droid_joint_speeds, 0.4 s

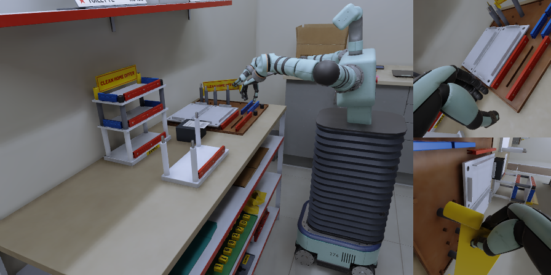R joints 74 43 -52 71 94 -44 -61, 706 -107 1010, 76 0 -65, 0 100 0, 0, tips 13 34 104, 18 45 105, 4 46 105. L joints 60 105 -44 121 110 -63 42, 457 343 1075, 0 -1 -100, -96 26 0, 31, tips 13 -18 104, 18 -61 105, 3 -62 106. Torso joints 244. Base. Camera 11 1696 1507, 41 -82 -40, -90 -43 -5

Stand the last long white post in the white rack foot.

[0.02, 0.16, 0.06, 0.13, 0.11, -0.12, 0.04, 1.00, 0.000, 0.000, 0.000, 0.000, 0.000, 0.000, 0.000, 0.000, 0.000, 0.00, 0.00, 0.00, 0.00, 0.00, 0.00, 0.00, 0.61, 0.000, 0.000, 0.000, 0.000, 0.000, 0.000, 0.000, 0.000, 0.000, 0.000, 0.000, 0.000, 0.000]
